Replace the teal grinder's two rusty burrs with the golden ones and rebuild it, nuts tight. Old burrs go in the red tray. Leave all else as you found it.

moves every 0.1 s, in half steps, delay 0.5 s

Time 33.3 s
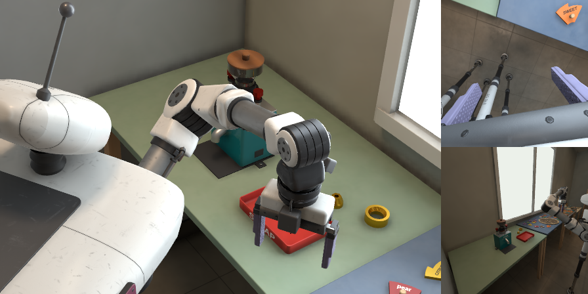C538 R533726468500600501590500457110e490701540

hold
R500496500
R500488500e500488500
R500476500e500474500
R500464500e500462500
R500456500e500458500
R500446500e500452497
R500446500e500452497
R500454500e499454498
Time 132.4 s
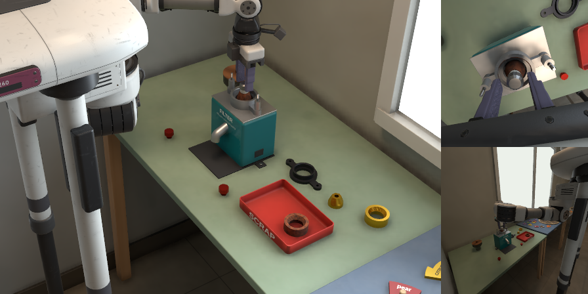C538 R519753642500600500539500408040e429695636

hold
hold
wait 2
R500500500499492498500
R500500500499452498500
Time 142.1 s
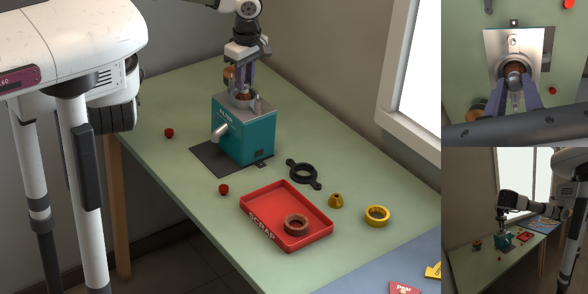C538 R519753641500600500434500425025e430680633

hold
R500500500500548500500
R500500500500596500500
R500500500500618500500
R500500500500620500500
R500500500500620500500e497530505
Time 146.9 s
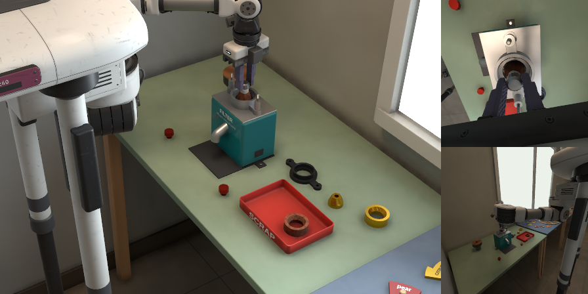C538 R519753641500600500570500571025e429697636

R500500500500380500500
R500500500500380500500
R500500500500378500500
R500500500500378500500
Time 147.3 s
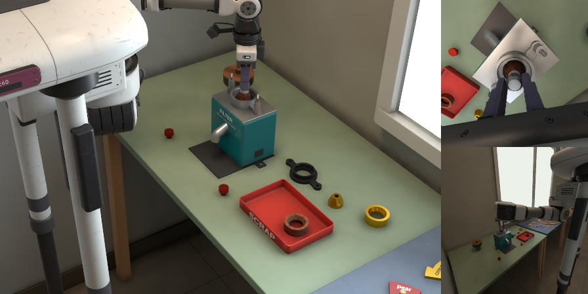C538 R519753641500600500492500600025e429693635

R500500500500380500500
R500500500500380500500
R500500500500380500500
R500500500500380500500
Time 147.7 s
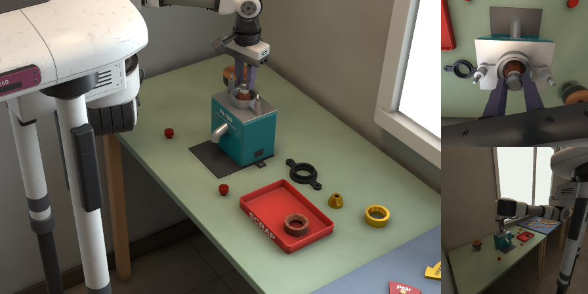C538 R519753641500600500418500558025e429689635

R500500500500388500511
R500500500500426500500e502490496
R500500500500466500500
hold
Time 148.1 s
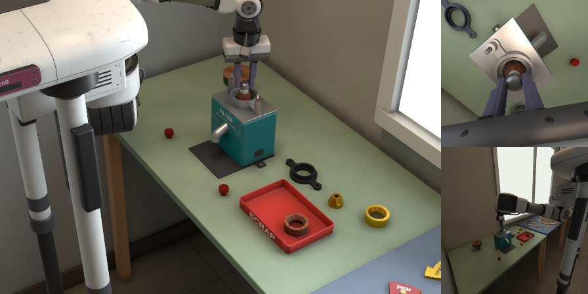C538 R519753641499600500403499475025e430684634

hold
hold
R500502500500500500500
hold
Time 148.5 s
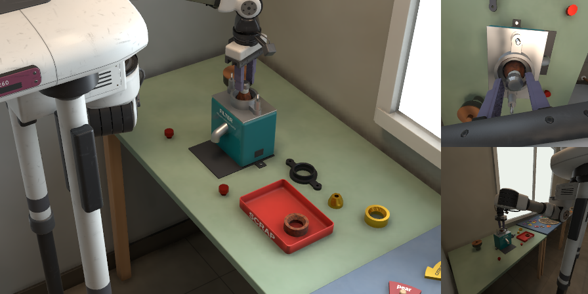C538 R519753641500600500439499421036e431679632

R500500500
hold
hold
R500500500500548500500
R500500500500596500500
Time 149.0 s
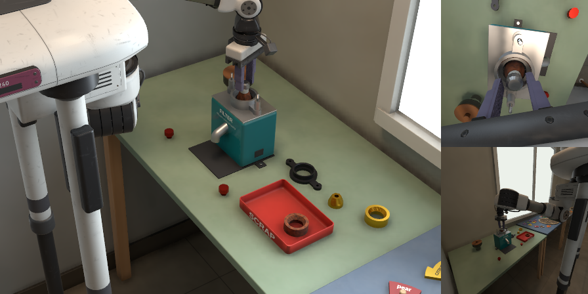C538 R519753641500600500440500420036e430680632

R500500500500618500500
R500500500500620500500
R500500500500620500500
R500500500500620500500
R500500500500620500500
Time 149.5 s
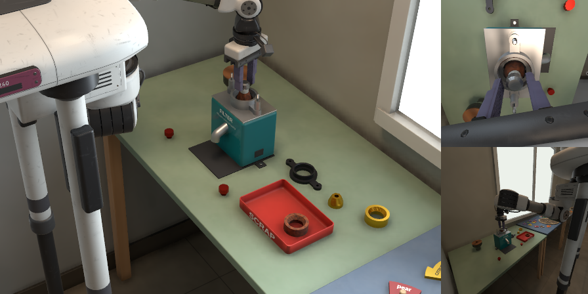C538 R519753641500600500431500428036e430680633

R500500500500620500500e497528505
R500500500500620500500
R500500500500620500500
R500502500500620500500
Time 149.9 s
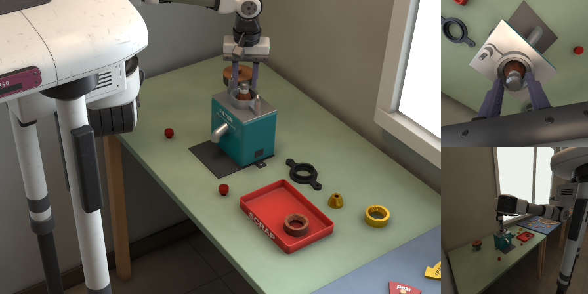C538 R519753641499600500401499516036e430685634

R500500500499620498500
R500500500500620500500
R500500500500620500500
R502500499500620500500
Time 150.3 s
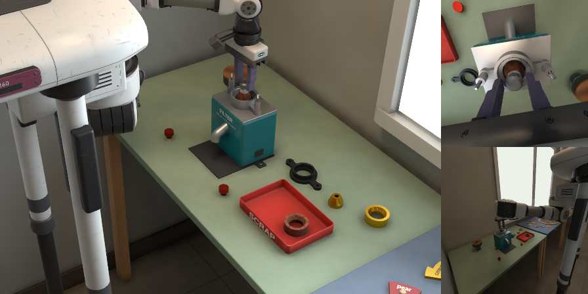C538 R519753642499600500448500586036e429690635

R500500500500620500500
R500500500500620500500
R500500500500620500500e503522503
R500500500500620500500
